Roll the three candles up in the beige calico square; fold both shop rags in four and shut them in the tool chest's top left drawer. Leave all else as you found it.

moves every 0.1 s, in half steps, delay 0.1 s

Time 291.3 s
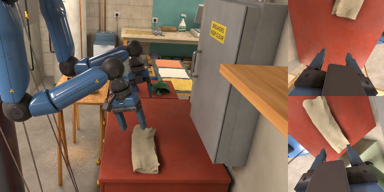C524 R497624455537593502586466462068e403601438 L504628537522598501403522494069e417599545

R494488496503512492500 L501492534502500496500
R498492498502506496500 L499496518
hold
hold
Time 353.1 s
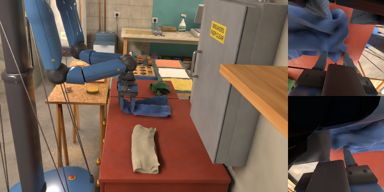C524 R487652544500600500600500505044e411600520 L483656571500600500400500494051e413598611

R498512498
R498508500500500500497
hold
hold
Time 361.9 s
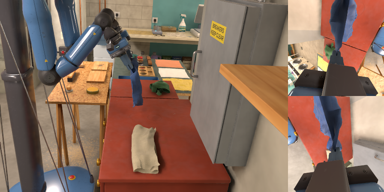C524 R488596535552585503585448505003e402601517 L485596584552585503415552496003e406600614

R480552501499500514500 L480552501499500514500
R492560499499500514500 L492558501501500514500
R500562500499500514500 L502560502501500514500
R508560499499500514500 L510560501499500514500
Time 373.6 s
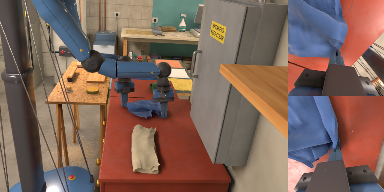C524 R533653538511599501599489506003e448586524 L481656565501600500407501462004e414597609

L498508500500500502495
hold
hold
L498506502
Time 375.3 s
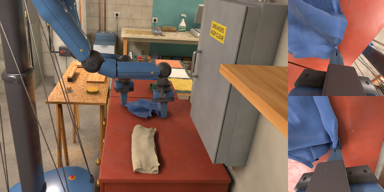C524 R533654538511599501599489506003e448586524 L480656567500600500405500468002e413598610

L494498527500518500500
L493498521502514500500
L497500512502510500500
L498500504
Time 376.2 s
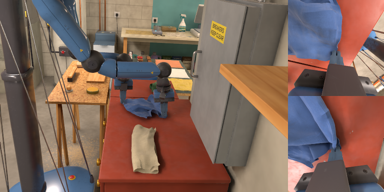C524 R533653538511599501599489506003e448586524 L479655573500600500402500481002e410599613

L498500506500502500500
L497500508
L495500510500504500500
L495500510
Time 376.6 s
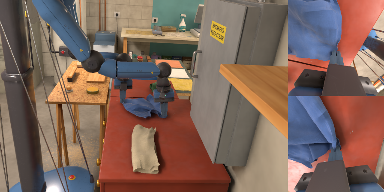C524 R533654538511599501599489506003e448586524 L478656574500600500402500482002e409599613

L497500510500502500500
L497500512500504500500
L497500512
L495500510500502500500
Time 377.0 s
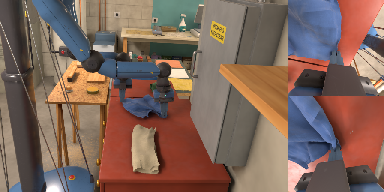C524 R533653538511599501599489506003e448586524 L477655577500600500401500485002e408599615

L495500510500502500500
L497500510500504500500
L497500510
L495500510500502500500
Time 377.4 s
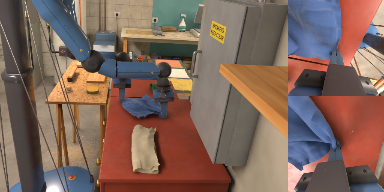C524 R533653538511599501599489506003e448586524 L476655579500600500401500487002e406600616

L495500510500504500500
L497500510
L497500510500502500500
L497500510500504500500
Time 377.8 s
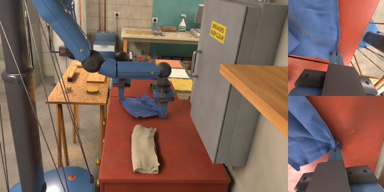C524 R533653538511599501599489506003e448586524 L476656581500600500401500488002e404600617

L495500510
L495500510500502502500
L495500512500504502500
L497500512
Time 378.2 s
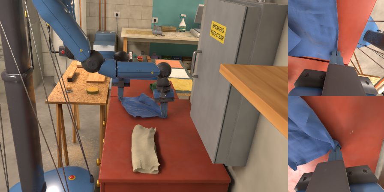C524 R533653538511599501599489506003e448586524 L475655584500600500400499491002e403600618

L495500510502502500500
L495500510502504500500
L495500510500504500500
L497500510
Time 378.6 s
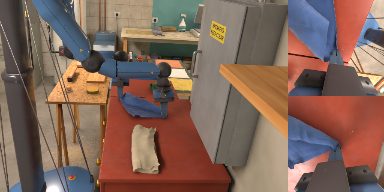C524 R533654538511599501599489506003e448586524 L474655586500600500400500493002e401600619

L497500508500502500500
L496500506
hold
hold
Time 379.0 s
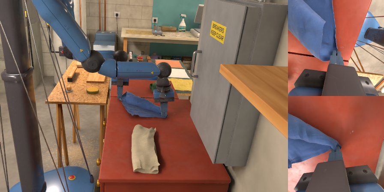C524 R533654538511599501599489506003e448586524 L473656587500600500400500494002e400600619

hold
hold
hold
R498500502
R494500502
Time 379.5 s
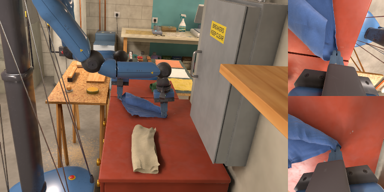C524 R533654538511599501599489506003e448586524 L473656587500600500400500494002e400600619

R488502505
R483504509500500502500
R479504512
R479504512
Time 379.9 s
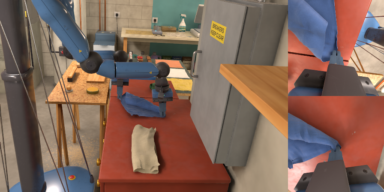C524 R530654539510599501599490506003e445588524 L473656588500600500400500494002e400600619

R483504509500500502500
R488504505
R494504502
hold
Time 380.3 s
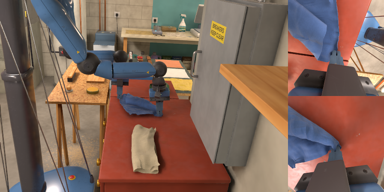C524 R527654541510600501599490506003e443589525 L473656588500600500400500494002e400600619

hold
R500500500500500500500
hold
hold
hold
R500500500
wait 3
R500500500500500500532
hold
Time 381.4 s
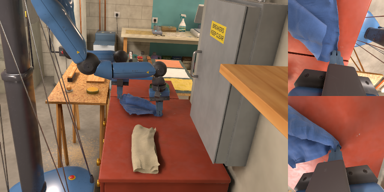C524 R527654541510600501599490506003e443589525 L473656588500600500400500494002e400600619

hold
hold
hold
hold
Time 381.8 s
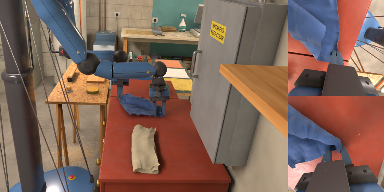C524 R527654541510600501599490506035e443589525 L473656588500600500400500494002e400600619

hold
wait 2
R498492498
R496484496498498502503
R490468495498496502500
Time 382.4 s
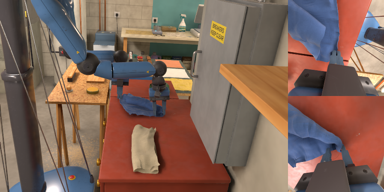C524 R527652541509600500599491506035e443589524 L473656588500600500400500494002e400600619

R483454493500494502505
R467452486500490504500
R453458483498488504500
R437472482498486506500
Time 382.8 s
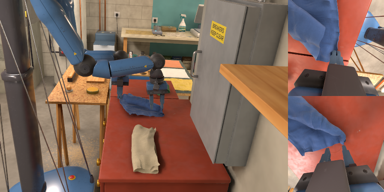C524 R522643538508600501599492512040e440591523 L473656588500600500400500494002e400600619

R425484483499484508500
R419498486498484506500
R419506488498486506500
R427510491500486506500
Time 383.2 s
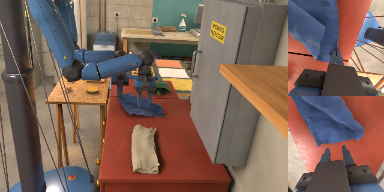C524 R503641535503600500597497524040e424597520 L473656588500600500400500494002e401600619

R437512492500488504500
R456510495500492502500
R474506498500496502500
R488502499500498502500
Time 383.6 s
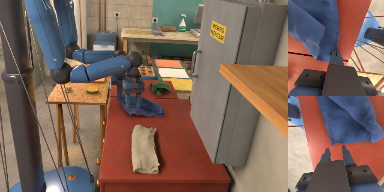C524 R493643533501600500595499531040e416599519 L473655588500600500400500494002e400600619

hold
hold
R498504502
R496508504500498500500
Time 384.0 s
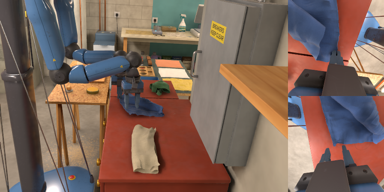C524 R492643533501600500595499531040e415599519 L473656588500600500400500494002e400600619

R493516509
R491524513500498500500
R491530515500496500500
R489534513
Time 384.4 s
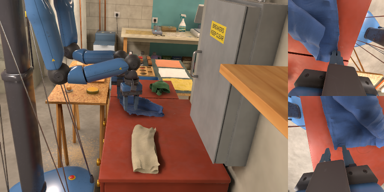C524 R491647536500600500594500533040e413600519 L473656588500600500400500494002e400600619

R491532511500498500500
R494528506500498500500
R498520504
R498514502
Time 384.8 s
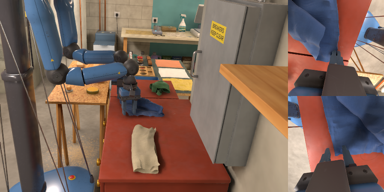C524 R489654538500600500594500535040e411600519 L473656588500600500400500494002e400600619

hold
hold
hold
R500500500
R500504500
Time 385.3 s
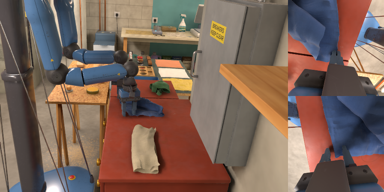C524 R489655538500600500594500535040e411600519 L473656588500600500400500494002e400600619

R500506500
R500506500
R500506500
R500506500
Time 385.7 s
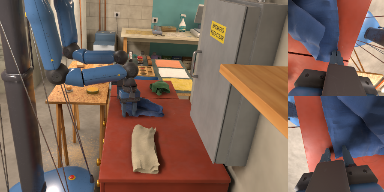C524 R489656538500600500594499535039e411600519 L473656588500600500400500494002e400600619

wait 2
R500506500500500502496
hold
R500508500500500500492
hold
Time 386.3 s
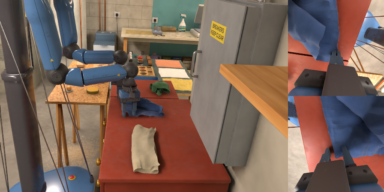C524 R489656538501600500594499534039e411600519 L473656588500600500400500494002e400600619

R498506500500500502500
hold
R498506498500500502496
hold
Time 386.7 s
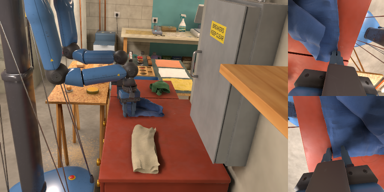C524 R489656538501600500594499534032e411600519 L473656588500600500400500494002e400600619

R496506498500500502496
hold
hold
R498508498
R498508498500500502496
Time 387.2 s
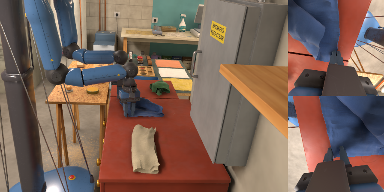C524 R489656538501600500594498535024e411600519 L473656588500600500400500494002e400600619

hold
R496506498498500502497
hold
R496506498500500502497
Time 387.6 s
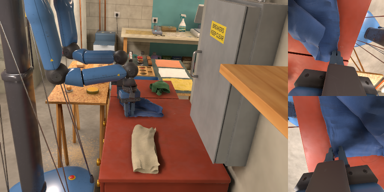C524 R489656538502600500594499535018e411600519 L473656588500600500400500494002e400600619

hold
hold
hold
R498508498500500502496
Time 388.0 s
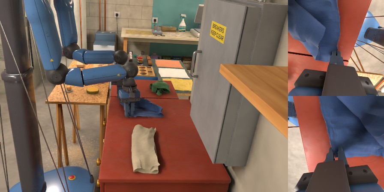C524 R489656538502600500594499535016e411600519 L473656588500600500400500494002e400600619

hold
hold
hold
R496506498500500502497
hold
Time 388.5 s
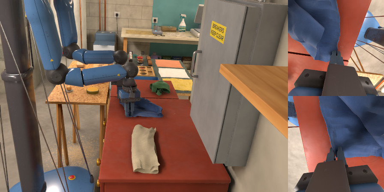C524 R489656538501600500594499535012e411600519 L473655588500600500400500494002e400600619

R498508500500500502497
hold
hold
R498506500
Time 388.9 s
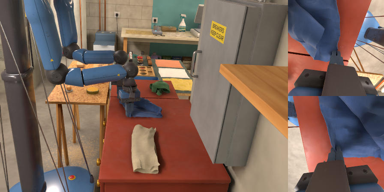C524 R489656538501600500594499535005e411600519 L473655588500600500400500494002e400600619

hold
hold
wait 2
R498508500
hold
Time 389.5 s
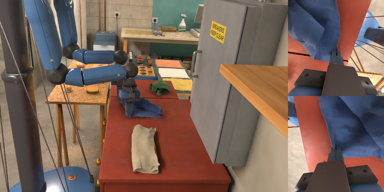C524 R489656538501600500594499535005e411600519 L473655588500600500400500494002e400600619

R498506500
hold
hold
R498508500
hold
R498506500
hold
hold
R498508500
hold
hold
R498506500
hold
hold
R498508500
hold
R498506500
hold
hold
R498508500
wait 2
R498506500
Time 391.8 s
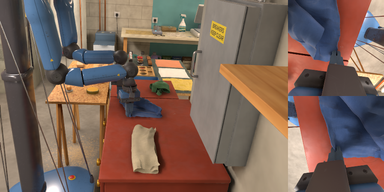C524 R489656538501600500594499535005e411600519 L473656588500600500400500494002e400600619

hold
hold
R498508500
hold
R498506500
hold
hold
R498508500
hold
hold
R498506500
hold
hold
R498508500
hold
R498506500
hold
hold
R498508500
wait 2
R498506500
